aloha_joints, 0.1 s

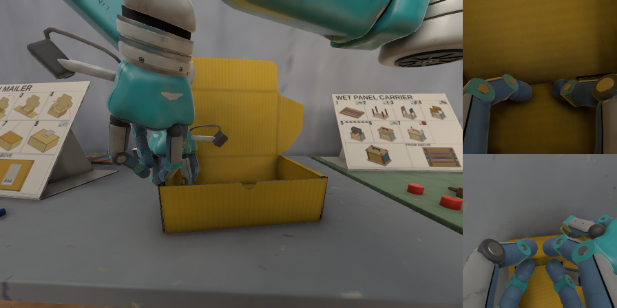R joints 99 18 -69 107 70 -83 146, 377 107 100, 34 29 -89, 79 -60 11, 16, tips 0 -12 123, 13 0 123, 0 17 125, -16 0 125. L joints 127 34 -127 99 -52 49 -74, 456 112 27, 0 4 -100, -71 -70 -3, 17, tips 0 23 119, 19 0 119, 0 -8 114, -4 0 118. Torso joints 318. Base. Head 0 12. Camera 171 0 161, 98 0 -21, 0 -100 0
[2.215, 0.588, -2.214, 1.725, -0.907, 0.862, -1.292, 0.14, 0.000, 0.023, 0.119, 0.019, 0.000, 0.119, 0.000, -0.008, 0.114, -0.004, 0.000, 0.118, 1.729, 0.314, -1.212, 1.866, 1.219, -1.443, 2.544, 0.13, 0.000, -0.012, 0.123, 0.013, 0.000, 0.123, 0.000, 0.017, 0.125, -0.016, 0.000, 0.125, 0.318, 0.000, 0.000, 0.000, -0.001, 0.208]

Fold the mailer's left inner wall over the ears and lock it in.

[2.207, 0.589, -2.216, 1.725, -0.910, 0.858, -1.297, 0.02, 0.000, 0.003, 0.108, -0.008, 0.000, 0.099, 0.000, 0.005, 0.104, 0.026, 0.000, 0.088, 1.731, 0.321, -1.206, 1.867, 1.230, -1.449, 2.539, 0.10, 0.000, -0.013, 0.123, 0.012, 0.000, 0.123, 0.000, 0.014, 0.123, -0.036, 0.000, 0.129, 0.318, 0.000, 0.000, 0.000, -0.001, 0.208]
